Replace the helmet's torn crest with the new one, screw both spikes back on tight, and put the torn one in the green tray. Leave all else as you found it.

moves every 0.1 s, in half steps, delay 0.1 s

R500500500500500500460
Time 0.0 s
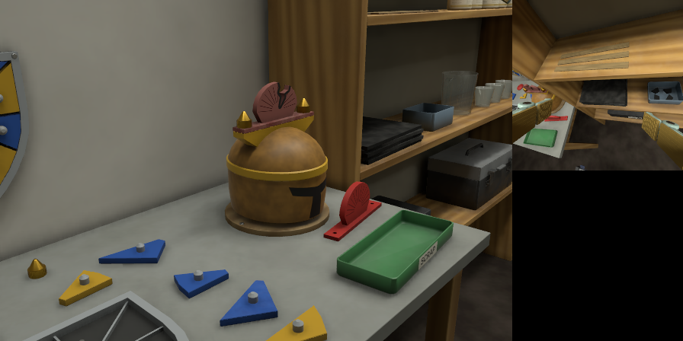C518 R645490563437577511561540568176e715325493

R489504491502494498460
R472510477504484498460
R448518457505472493460
R430526440507460491460
R421528429511454491460
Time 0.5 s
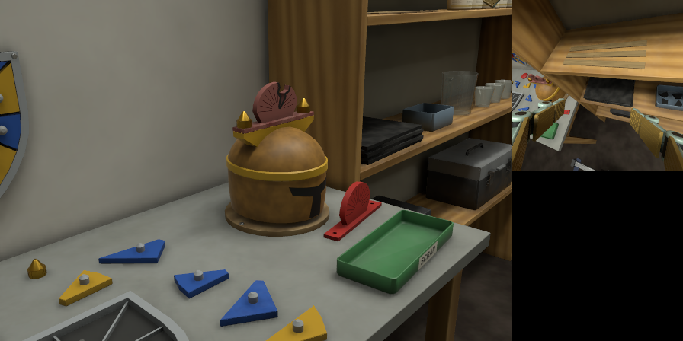C518 R635494555440580503549534580122e710326495

R421528427511452493460
R423526427510452495460
R423526427510452495460
R425526425510450497461
R426524418510448497500
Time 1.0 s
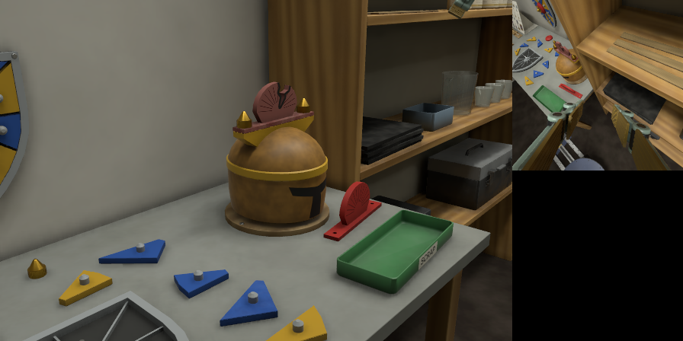C518 R615501535449585488512521597049e696328498

R424524419510448499500
R426524415512446501500
R426522413512442503500
R423522409512440503500
R421522407513438505500
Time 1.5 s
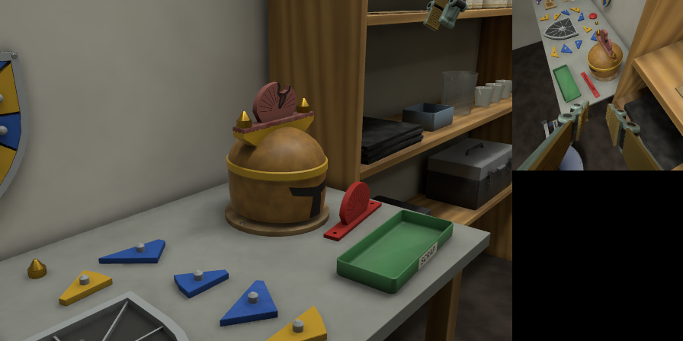C518 R595508513461589476464509593039e679332497

R423520405513438505500
R425520407513438507500
R425518407513436509500
R426516413511438511500
R424514415511438511500
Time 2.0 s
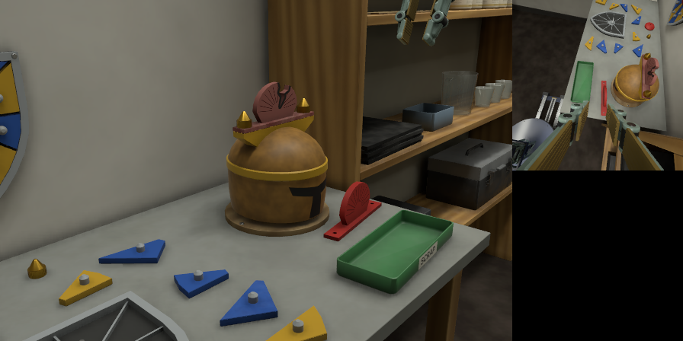C518 R577513491472591471422497563039e663336491

R424512419511438511500
R425512423509438511500
R423512431509438513500
R422510437509436513500
R420508443509438513500
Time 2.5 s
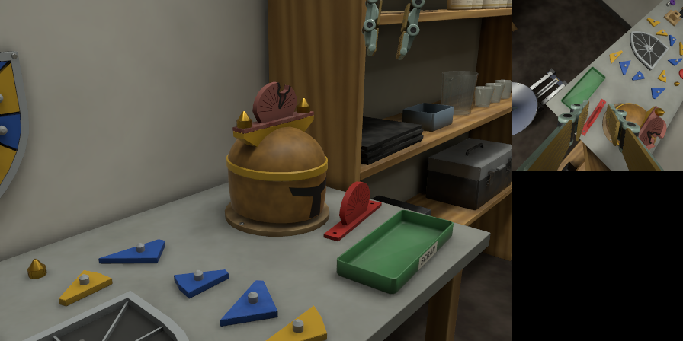C518 R555516469485594469401485504039e641345481

R417508453509440513500
R414508466511438513500
R411506474511438513500
R408506486513440513500
R405506499513440513500
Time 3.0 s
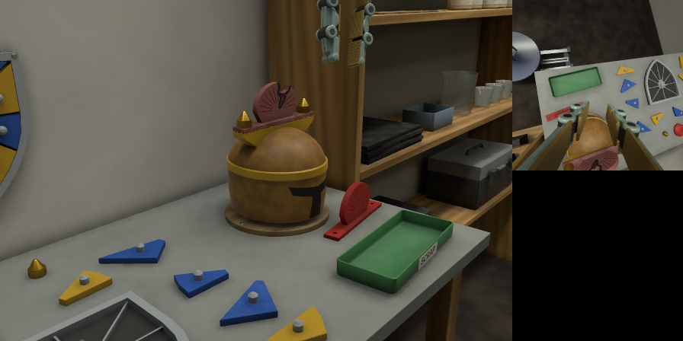C518 R533518460494596473417480448039e624356475

R401504511515440511500
R396504524519440508500
R395504536521442508500
R395502542523444508500
R400502543523448508500
